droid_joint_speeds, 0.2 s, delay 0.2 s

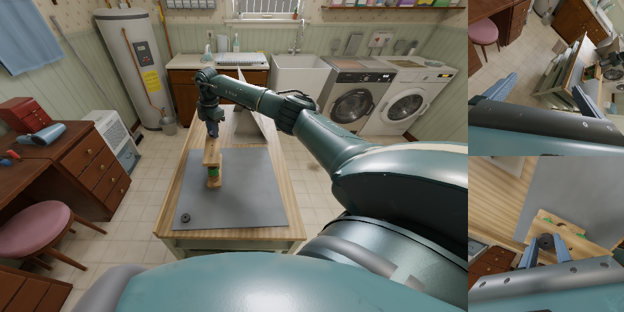R joints 76 30 -69 57 -108 95 106, 605 -265 172, 0 0 -100, -99 -14 0, 30. L joints -15 55 58 123 -83 93 9, 355 413 347, 65 -41 -64, -23 -91 35, 110. Torso joints 481. Base. Head -32 44. Camera 99 -44 573, 61 -38 -70, -54 -84 0

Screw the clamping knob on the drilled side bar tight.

[-0.06, -0.02, 0.15, 0.00, -0.11, 0.05, 2.04, 0.77, 0.00, 0.00, 0.00, 0.00, 0.00, 0.00, 0.00, 0.00, 0.000, 0.000, 0.000, 0.00, 0.00, 0.00]
